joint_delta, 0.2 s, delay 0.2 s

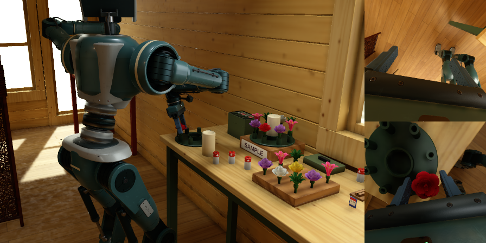R joints 75 8 -100 92 -112 95 -28, 402 -19 68, 10 -29 -95, -91 -42 3, 60. L joints -13 109 17 105 108 -88 20, 381 439 296, 0 0 -100, 0 -100 0, 110. Torso joints 417. Base. Camera -777 -1066 595, 71 63 -30, 67 -75 1

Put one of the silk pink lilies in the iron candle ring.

R511503509512510511503505 L501500500500500500500500 B500500500
